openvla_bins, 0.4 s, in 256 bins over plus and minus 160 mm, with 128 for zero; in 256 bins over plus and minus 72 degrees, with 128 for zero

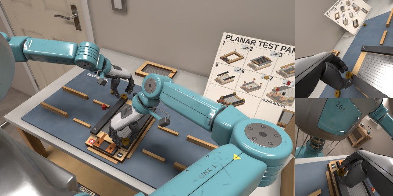R -70 136 666, 1 74 67, -99 11 -11, 17, tips 14 30 124, 24 64 125, 6 61 124. L -97 -21 818, -1 74 67, -80 40 -45, 30, tips 18 -25 124, 23 -70 125, 6 -70 125. Base. Camera 614, 0 -74 -67

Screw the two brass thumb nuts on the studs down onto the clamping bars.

129 129 128 128 177 173 5 128 128 128 128 128 128 128 128 128 129 128 128 128 83 88 85 127 129 128 128 128 128 129 128 128 128 128 128
